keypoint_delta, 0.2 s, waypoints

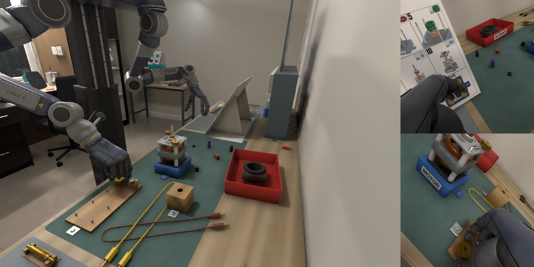R -250 376 527, 0 100 0, 99 0 -15, 20, tips 15 23 124, 15 71 126, 6 44 74, -10 40 66, -22 40 60. L -25 299 1014, -24 91 -35, -82 0 57, 95, tips 15 8 124, 21 -101 126, 4 -102 125, -13 -102 121, -28 -100 105. Base. Camera 1202, 1 39 92, 100 -2 0

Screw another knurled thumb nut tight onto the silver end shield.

R500500499497499500505499499t500499500i500500499m500500500r500500499l500500500 L500500500504500498497500503t500500500m500500500r500500500l500499500 B500500500
